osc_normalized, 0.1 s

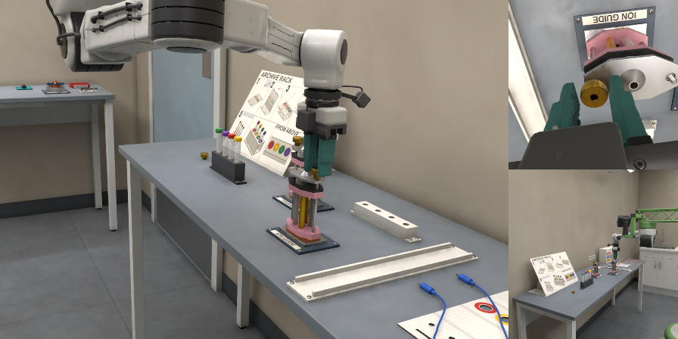R 714 -215 997, 0 0 -100, -15 99 0, 32. Base. Camera 188 -1089 1277, 39 88 -27, 92 -40 3

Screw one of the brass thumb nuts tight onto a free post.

[0.000, -0.001, -0.002, -0.001, 0.000, -0.072, 1.00, 0.000, 0.000, 0.000]
